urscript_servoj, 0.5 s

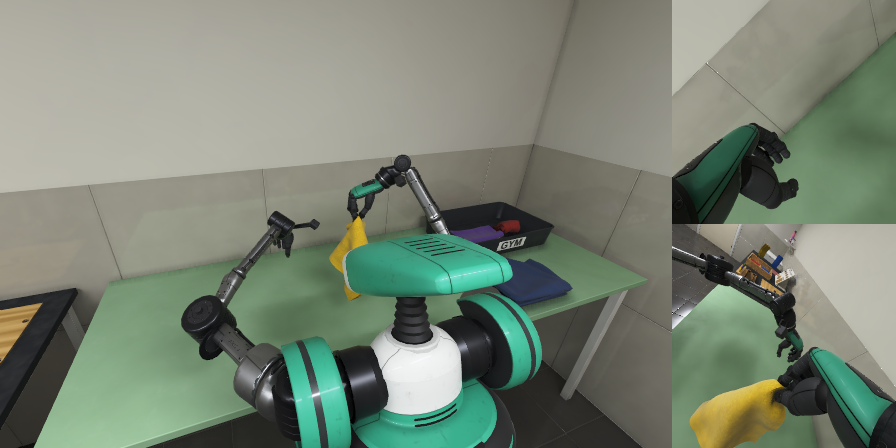R joints 103 25 -34 77 90 -101 -17, 560 -86 340, 4 13 -99, 33 93 13, 0, tips 15 42 124, 22 55 127, 4 43 122, -12 47 121, -27 49 109. L joints 103 37 -68 87 57 -74 39, 691 123 190, 18 -2 -98, -97 15 -18, 31, tips 15 -24 124, 21 -70 126, 4 -70 125, -13 -70 121, -27 -72 109. Torso joints 143. Base. Camera -271 288 774, 84 -30 -45, -34 -94 1
servoj([1.8030, 0.4350, -0.5916, 1.3470, 1.5766, -1.7653, -0.3045]) # right
rq_move(255) # right
set_thumb([0.015, 0.042, 0.124]) # right
set_index([0.022, 0.055, 0.127]) # right
set_middle([0.004, 0.043, 0.122]) # right
set_ring([-0.012, 0.047, 0.121]) # right
set_little([-0.027, 0.049, 0.109]) # right
servoj([1.7933, 0.6398, -1.1843, 1.5205, 0.9919, -1.2852, 0.6840]) # left
rq_move(172) # left
set_thumb([0.015, -0.024, 0.124]) # left
set_index([0.021, -0.070, 0.126]) # left
set_middle([0.004, -0.070, 0.125]) # left
set_ring([-0.013, -0.070, 0.121]) # left
set_little([-0.027, -0.072, 0.109]) # left
set_torso([0.143])
set_base([0.000, 0.000, 0.0000])

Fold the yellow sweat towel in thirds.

servoj([1.8036, 0.4345, -0.5917, 1.3459, 1.5770, -1.7658, -0.3052]) # right
set_thumb([0.020, 0.079, 0.104]) # right
set_index([0.018, 0.029, 0.115]) # right
set_middle([0.005, 0.040, 0.120]) # right
set_middle([0.004, -0.071, 0.125]) # left
set_ring([-0.012, -0.071, 0.121]) # left
set_little([-0.028, -0.072, 0.109]) # left
